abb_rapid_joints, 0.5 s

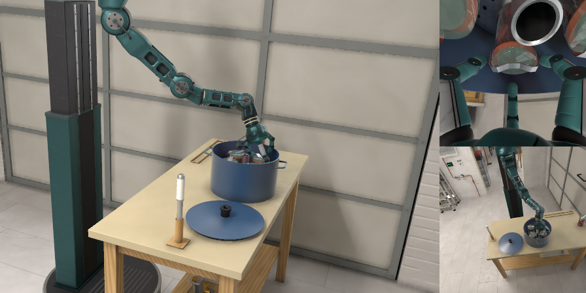R joints -23 41 44 -29 -65 -69, 649 229 149, 33 39 -86, -38 89 26, 76, tips 0 -58 152, 51 29 152, -20 11 148. Torso joints 785. Base. Camera 957 -1524 793, -26 91 -33, 95 30 7
MoveAbsJ [-23.3,40.9,43.7,-29.4,-64.7,-68.8], vmax, fine, tool0;
g_MoveTo 75.8;
Set_thumb [0.0,-57.7,152.4];
Set_index [50.5,29.2,152.4];
Set_middle [-19.6,11.3,147.5];
Set_torso [785.4];
Set_base [0.0,0.0,0.0];

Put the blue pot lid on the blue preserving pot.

MoveAbsJ [-23.3,39.3,58.4,-27.3,-76.2,-75.2], vmax, fine, tool0;
Set_thumb [0.0,-57.5,152.4];
Set_index [50.3,28.8,152.4];
Set_middle [-19.2,11.5,147.4];
